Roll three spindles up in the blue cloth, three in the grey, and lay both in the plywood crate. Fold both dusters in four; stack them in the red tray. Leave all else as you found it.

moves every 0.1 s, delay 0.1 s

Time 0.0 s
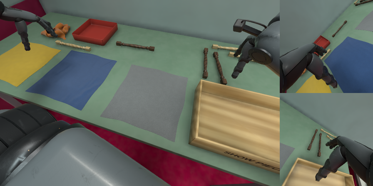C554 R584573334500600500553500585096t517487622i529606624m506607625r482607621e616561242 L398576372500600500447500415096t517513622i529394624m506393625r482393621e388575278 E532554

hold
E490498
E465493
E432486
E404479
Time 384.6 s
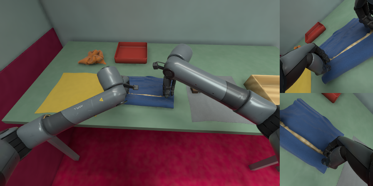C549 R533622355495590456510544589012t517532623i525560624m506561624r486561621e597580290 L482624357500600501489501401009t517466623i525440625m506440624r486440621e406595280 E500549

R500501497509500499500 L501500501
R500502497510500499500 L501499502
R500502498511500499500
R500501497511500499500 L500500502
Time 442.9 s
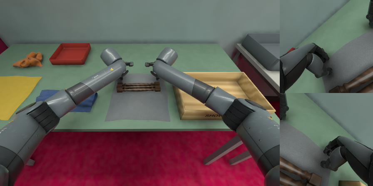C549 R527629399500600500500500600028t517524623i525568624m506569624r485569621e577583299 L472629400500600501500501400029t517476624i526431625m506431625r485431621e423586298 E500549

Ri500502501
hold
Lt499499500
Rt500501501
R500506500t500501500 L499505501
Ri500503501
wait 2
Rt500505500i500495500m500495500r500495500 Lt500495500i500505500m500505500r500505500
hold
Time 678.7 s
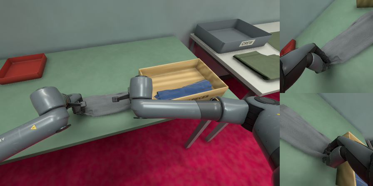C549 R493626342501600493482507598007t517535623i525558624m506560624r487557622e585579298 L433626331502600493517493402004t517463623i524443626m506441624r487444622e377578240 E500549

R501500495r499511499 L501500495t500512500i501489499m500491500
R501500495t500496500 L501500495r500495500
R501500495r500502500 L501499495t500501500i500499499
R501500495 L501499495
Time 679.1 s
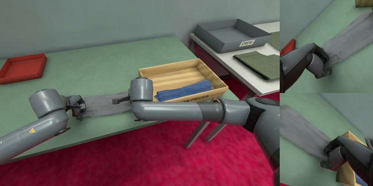C549 R494626340502600493483507598031t517523624i526571625m506570625r485571621e586579297 L433626329502600493517493402032t517478624i526429625m506429624r485430621e376578238 E500549

R501500495 L501500495
R501500495 L501500495
R501499495 L501500496
R501498496e502496501 L501498496
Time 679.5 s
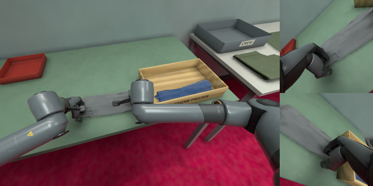C549 R494626338501600493483507598032t517523624i526571625m506571625r485571621e587580296 L434626326502600493517493402032t517478624i526429624m506429625r485429621e376577237 E500549

R501497497 L501497496
R501497498
L500499500
L500499500
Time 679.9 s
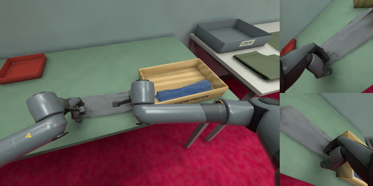C549 R494625337502600493483507598032t517523624i526571625m506571625r485571621e588579297 L434625325502600493517493402032t517478624i526429624m506429625r485429621e376576236 E500549

hold
Rt500498500i500502500m500502500r500502500 Lt500503500i500497500m500497500r500497500
R500498500t500493500i501507500m500508500r499507500 L500497500t500507500i501493500m500493500r499493500
R500495501 L500494501
R499490502499500500500 L499490501499500501500
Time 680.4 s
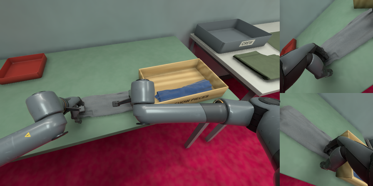C549 R494624337502600493483507598040t517519624i526575625m506575625r485576621e588579297 L434624325502600493517493402041t517482624i526424624m506424625r485424621e376576236 E500549

R499486502 L499486502
R499482504498500500500 L498482504498500500500
R499481507 L497480506497500499500
R497483513497501499500 L496483511497500499500
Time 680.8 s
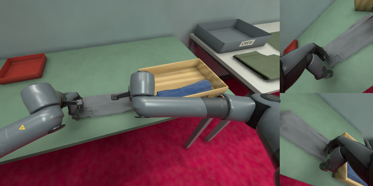C549 R494617339501600491483510598046t517516624i526578625m506578625r485578621e587576298 L433618327501600491517491402046t517485624i526422624m506422625r485422621e375574238 E500549

R496486518496501499500 L494486517497500500500
R495489524496500499500 L491489524496500500500
R493492528495500499500 L490491528495500499500
R493494530495500499500 L489493531494500499500
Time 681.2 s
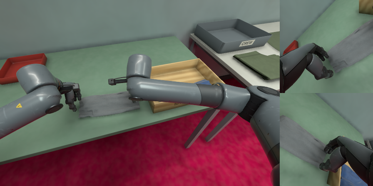C549 R492612347503599485483516597046t517516624i526578625m506578625r485578621e583573302 L430612335502599485517485403046t517485624i526422624m506422625r485422621e376573246 E500549

R493494532495500500500e482488510 L489495533494500499500
R493496532495499499500 L488496533495500499500
R493497531495499499500 L488498531495499499500
R493499530494500499500 L488500530495499499500
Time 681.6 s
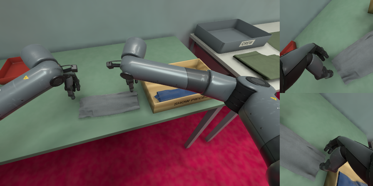C549 R489610360505597476483525595046t517516624i526578625m506578625r485578621e573568306 L425610349504597476517476405046t517485624i526422624m506422625r485422621e379574258 E500549

R494501530494499499500 L488502530494499499500
R494503529494499499500 L489504529494499498500
R494503528494499499500 L489505528494498498500
R494503525495499499500 L490505525495498499500
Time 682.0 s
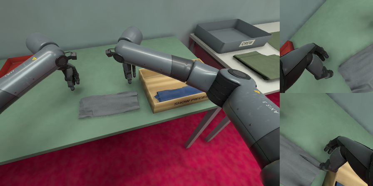C549 R486611373507594466482535592046t517516624i526578625m506578625r485578621e561564309 L420611361507594466518466408046t517485624i526422624m506422625r485422621e385574271 E500549

R495503521496499499500 L491504521496499500500
R497502515498499499500 L494503514497500500500
R499500509499500500500 L497502508498500500500
R500500504 L499500504
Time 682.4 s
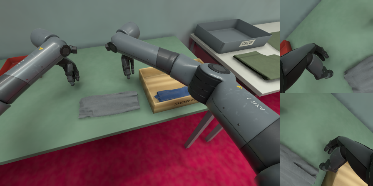C549 R484612381509591460481541589046t517516624i526578625m506578625r485578621e546560310 L417613369508591460519459411046t517485624i526422624m506422625r485422621e391574280 E500549

L500499501
hold
hold
R501500497501500500500t500498500i500501500m500501500r500501500 L502500498502500500500t500502500i500498500m500497500r500498500
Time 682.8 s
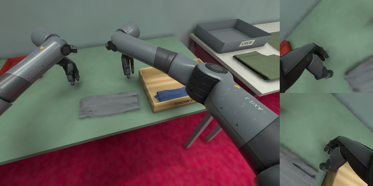C549 R484612382508591460482541589046t517516624i526578625m506578625r485578621e544560310 L416613370508591460519459411046t517485624i526422624m506422625r485422621e391574281 E500549

R502500493503500500500t500492500i501507500m500507500r499507500 L505500495503500500500t500508500i501492500m500492500r499492500
R503500487506501501500t500487500i501512500m500512500r499512500 L510499489505501501500t500513500i501487500m500487500r499487500
R504501482508502501500t500484500i502516500m500516500r499516500 L515499485508502501500t500516500i501484500m500484500r499484500
R505501477509502502500t500483499i502517500m500517499r499514500e538510497 L519500481510502501500t500517499i501484500m500483500r498483499
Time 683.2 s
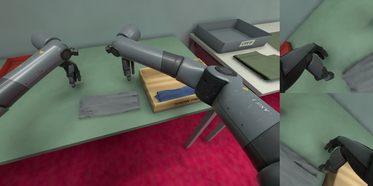C549 R485612378507594466482535592065t517506624i527587625m506588625r484588621e552562310 L419613367506594466518465408066t517494624i527411625m506412625r484412622e389575277 E500549

R505501474510502502500t500487499i501513500m500513500r499513500 L520500479511502502500t500513499i501488500m500488500r499488499
R505502473511502502500t500492499m500507499 L521500478511502502500m500493500
R505503474510502502500m500503500 L520502479510502502500
R504504476509502502500 L518504481510502501500e491500480
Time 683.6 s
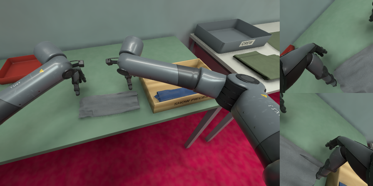C549 R487613368503598482485518597096t517490623i529602625m506603625r482603621e568567308 L428613359503598482516482403096t516510623i529396624m506397625r482397621e384577267 E500549

R503506478509502501500 L516506482509502501500e493502481
R503508480508501501500 L514508484507501501500e496505484
R502510483506500501500 L511510487506501500500
R502512489504500501500 L508511490505501500500
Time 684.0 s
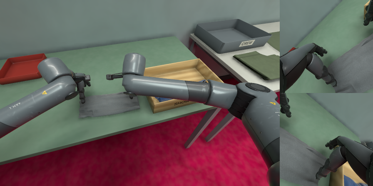C549 R489616359501600495487505599096t517490623i529601625m506604625r482603621e576572304 L435616352501600495514495401096t516510623i529397624m506396625r482397621e381579259 E500549

R501513492503500500500 L506512493504501501500
R501512495502500500500 L503512496
R501510497501500500500 L502511497501500500500
R501507498 L501507499
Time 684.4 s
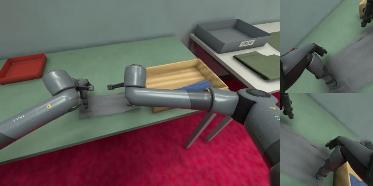C549 R489621356500600500487500599096t517490623i529601625m506604625r482603621e579576302 L437621349500600500513500401096t516510623i529397624m506396625r482397621e381581255 E500549

R500504500 L500504500
hold
hold
hold
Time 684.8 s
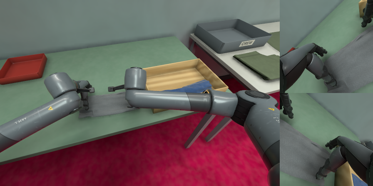C549 R489623356501600500487500599096t517490623i529601625m506604625r482603621e579577301 L437623349500600500513500401096t516510623i529397624m506396625r482397621e381582254 E500549

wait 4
L500501500
R500503500 L500503500
R500505500 L500505499
R500505499 L500506499
R500505499 L500505500
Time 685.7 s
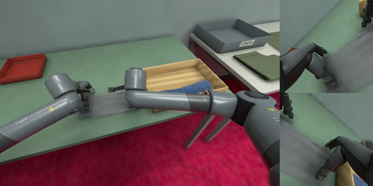C549 R489624356501600500487500599096t517490623i529601625m506604625r482603621e579577301 L437624349500600500513500401096t516510623i529397624m506396625r482397621e381583254 E500549

R500505500 L500505500
R500505500 L500505500
R500505500 L500505500
R500505500e500499501 L500505500
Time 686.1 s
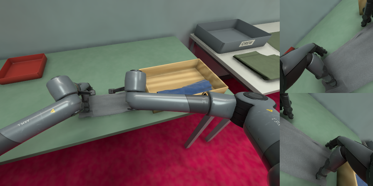C549 R489626355501600500487500599096t517490623i529601625m506604625r482603621e579578301 L437626349500600500513500401096t516510623i529397624m506396625r482397621e382584253 E500549

R500505500 L500505500
R500503500 L500503500
hold
hold
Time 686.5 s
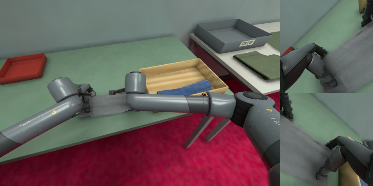C549 R489627356501600500487500599096t517490623i529601625m506604625r482603621e579578301 L437628349500600500513500401096t516510623i529397624m506396625r482397621e382584253 E500549

Rt500504501i500499500m500498500r500498500 Lt500495501i500502501m500502500r500504500
Rt500510501i499493500m500492500r501492500 Lt500489501i499508501m500508500r501509500
Rt500514501i499490500m500489500r501489500 Lt500486500i499512500m500511499r501513500
Rt500511500i499493499m500489500r501489500 Lt500489500i499510500m500511500r501513500
Rt500509500i499493499m500488500r501489500 Lt500490500i499508499m500512500r501513500
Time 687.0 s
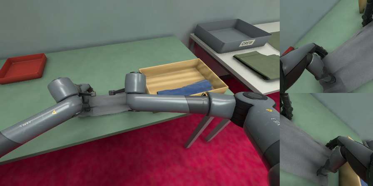C549 R489628356501600500487500599079t517500624i528593626m506596625r483596621e579578301 L437628349500600500513500401078t517499624i528406626m506404625r483406621e382584253 E500549

Rt500510499i499491499m500488499r501489500 Li499510500m500512500r501505500
Rt500503500i499490500m500495500r500496500 Lt500494500i499509500m500505500r500505500
Rt500503500i500495500m500495500r500495500 Li500504500m500505500
Rt500499500i500499500m500499500 Lt500497500i500504500
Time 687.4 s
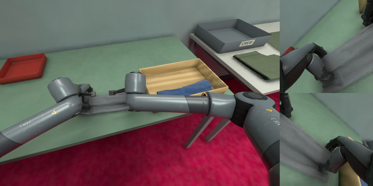C549 R489628356501600500487500599060t517508624i527585625m506585624r484583621e579578301 L437628349500600500513500401060t516492624i527416625m506416625r484417621e382584253 E500549

Rt500505500i500498500r500496500 Lt501500500i500500499m500501500r500503500
Rt500509500i500496500m500499500 Lt501495500i500502500m500501500
Rt500512500i500494500m500497500 Lt501491500i500504500m500502500
Lt501488499i500506500m500503499r500501500
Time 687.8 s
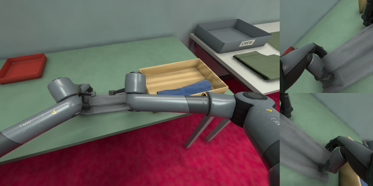C549 R489627356501600500487500599060t517508624i527584625m506584625r484580621e579578301 L437628349500600500513500401060t517493624i527417625m506416625r484421621e382584253 E500549

R500501500t501511499 Lm500504499r500501500
hold
Lt500488500i499507500r500502500
Rt501511499m500496499r500499500 Lm500505500
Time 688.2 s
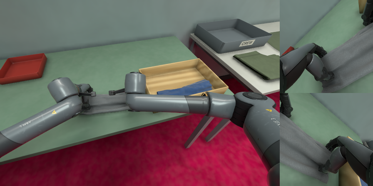C549 R489628356501600500487500599059t517509624i527585625m506584625r485579621e579578301 L437628349500600500513500401059t517492623i527417625m506416625r485421621e382584253 E500549

Ri499493499r500498500
hold
Rt500512500m500495500
hold
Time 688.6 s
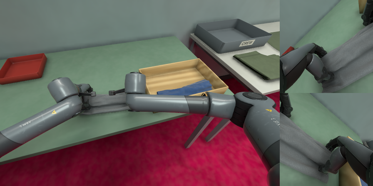C549 R489628356501600500487500599059t517508623i527584624m506584624r485578621e579578301 L437628349500600500513500401059t516492624i527417625m506416625r485423621e382584253 E500549

hold
Ri499493500m500495499
hold
hold
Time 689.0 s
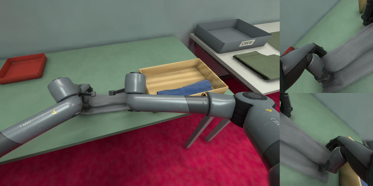C549 R489628356501600500487500599060t517508624i527584624m506584625r485578621e578578301 L437628349500600500513500401059t516492624i527417625m506416625r485423621e382584253 E500549

hold
Lm500505499
hold
hold
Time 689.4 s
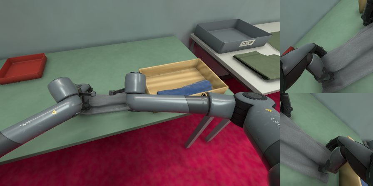C549 R489628355501600500487500599058t517509624i527584625m506583625r485578621e578578301 L437628349500600500513500401059t516492624i527417625m506416625r485423621e382584253 E500549

Rt501511499
hold
hold
Ri499492500r500499500
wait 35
Lt501484499i499509499m500506499
Lt501483499
hold
hold
L501500500
hold
hold
hold
hold
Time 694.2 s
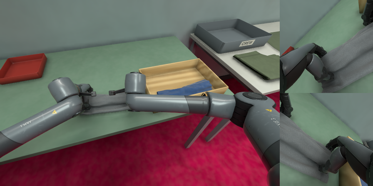C549 R489628356501600500487500599057t517510624i527584625m506583624r485577621e579578301 L437628349500600500513500401059t516492624i527417625m506416625r485423621e382584253 E500549

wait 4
R500498500 L500498500
R500495500 L500496500
R500493500 L500494500
R500493500 L500492500
R500492500 L500491500
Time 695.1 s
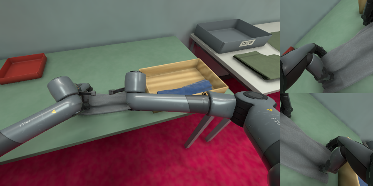C549 R489626355501600500487500599057t517510624i527584625m506583624r485577621e579577301 L437627349500600500513500401059t516492624i527417625m506416625r485423621e382584253 E500549

R500491500 L500491500
R500491500 L500491500
R500492499 L500492499
R501495499 L500495499
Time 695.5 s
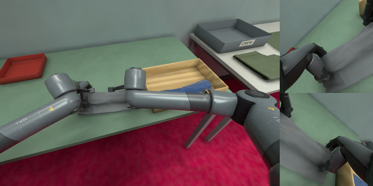C549 R489623356501600500487500599057t517510624i527584625m506583624r485577621e579576302 L437623349500600500513500401059t516492624i527417625m506416625r485423621e381583254 E500549

hold
L500499500
hold
hold
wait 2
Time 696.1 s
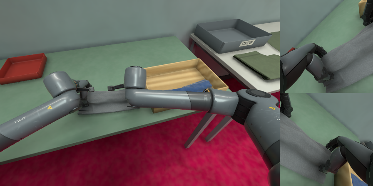C549 R489621355501600500487500599057t517510624i527584625m506583624r485577621e579576302 L437622349500600500513500401059t516492624i527417625m506416625r485423621e381582254 E500549

R499498501 L500498501
R499496503 L499497502501499500500
R498494506501499500500 L498494504
R497491508 L498491505500499500500
R497489509500498500500 L497489507500498500500
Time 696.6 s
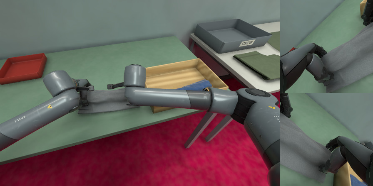C549 R489620357501600500486500599057t517510624i527584625m506583624r485577621e578575302 L437621350500600500514500401059t516492624i527417625m506416625r485423621e381582255 E500549

R496488510 L497488508
R496488511500498500500 L496487508501498500500
R496488512500498500500 L496487509501498500500
R495489514500498500500e494490505 L496489510500498500500
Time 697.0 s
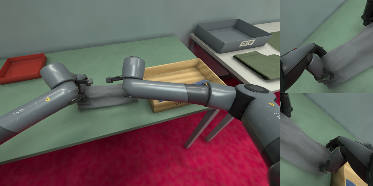C549 R487615361501600500484500599057t517510624i527584625m506583624r485577621e576573304 L435616353500600500517500401059t516492624i527417625m506416625r485423621e382581258 E500549

R495491516500498500500 L496491512500498500500
R494493519501498500500 L495493514500498500500
R494495520501498500500 L494495516501498500500
R493495522500497501500 L494496518501497500500e504497512
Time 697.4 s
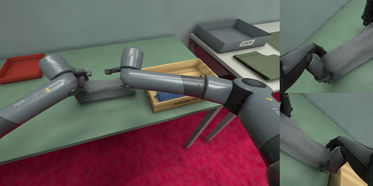C549 R484611368501600500481500598057t517510624i527584625m506583624r485577621e572569306 L433612358500600500519500402059t516492624i527417625m506416625r485423621e383580262 E500549

R493496522500497501500 L494496518
R493496523501498500500 L494496519501498500500
R493497523501498500500 L494497518501497500500
R492497522501498500500 L494497518
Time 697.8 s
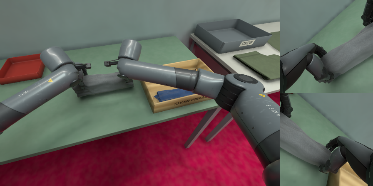C549 R481610378500600500477500597057t517510624i527584625m506583624r485577621e566567308 L430610366500600500523500403059t516492624i527417625m506416625r485423621e385579267 E500549

R493498520500498500500 L494498517500498500500
R495499516500498500500 L496499513500498500500
R496501511501498500500 L497501508501498500500
R499504503 L499504501
